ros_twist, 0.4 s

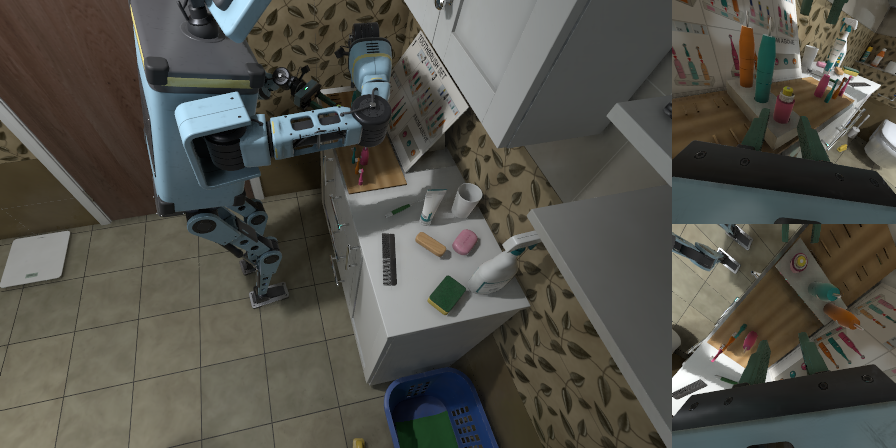R 495 -19 194, 2 0 -100, 66 75 2, 41. L 435 117 69, 55 -81 -21, -83 -56 -1, 40. Base. Camera 11 -904 974, 23 50 -84, 92 -39 1

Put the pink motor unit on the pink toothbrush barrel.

right_twist: {linear: {x: -0.062, y: -0.205, z: -0.130}, angular: {x: 0.00, y: -0.01, z: 0.52}}
right_gripper: {position: 0.041}
left_twist: {linear: {x: 0.000, y: 0.000, z: 0.000}, angular: {x: 0.00, y: 0.00, z: 0.00}}
left_gripper: {position: 0.040}
cmd_vel: {linear: {x: 0.000, y: 0.000}, angular: {z: 0.000}}
